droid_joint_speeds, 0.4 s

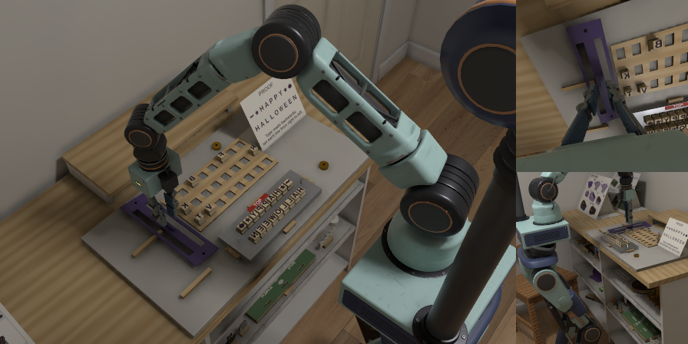R joints -12 48 14 89 -15 45 32, 545 202 79, 0 0 -100, 0 -100 0, 21. Torso joints 392. Base. Camera -126 626 1095, 44 -49 -76, -76 -65 -2

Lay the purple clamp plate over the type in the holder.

[0.12, 0.02, 0.08, 0.04, 0.05, -0.08, -0.11, 0.85, 0.000, 0.000, 0.000, 0.000]
